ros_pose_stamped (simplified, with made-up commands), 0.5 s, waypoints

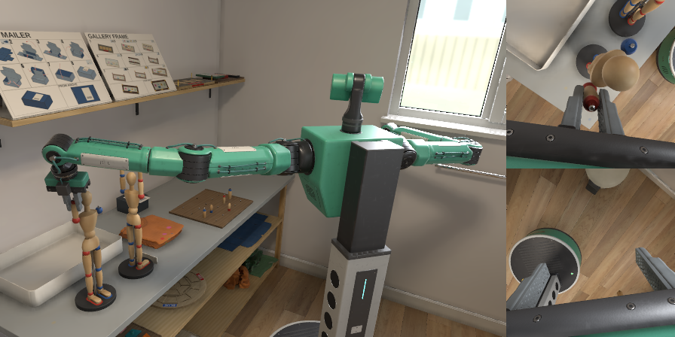R 419 -455 280, 0 0 -100, 0 -100 0, 110. L 25 963 377, 23 -7 -97, -27 -96 0, 18. Base. Camera -1159 783 927, 89 -30 -34, -30 -95 6
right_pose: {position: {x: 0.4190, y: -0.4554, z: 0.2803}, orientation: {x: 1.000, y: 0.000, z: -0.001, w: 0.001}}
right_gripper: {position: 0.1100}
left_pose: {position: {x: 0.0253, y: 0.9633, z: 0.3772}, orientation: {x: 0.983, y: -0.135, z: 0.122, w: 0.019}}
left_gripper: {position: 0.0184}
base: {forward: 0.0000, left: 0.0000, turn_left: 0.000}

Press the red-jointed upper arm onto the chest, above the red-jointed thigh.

right_pose: {position: {x: 0.4191, y: -0.4563, z: 0.2799}, orientation: {x: 1.000, y: 0.000, z: -0.002, w: 0.000}}
left_pose: {position: {x: 0.0252, y: 0.9639, z: 0.3774}, orientation: {x: 0.983, y: -0.135, z: 0.122, w: 0.019}}
left_gripper: {position: 0.0294}
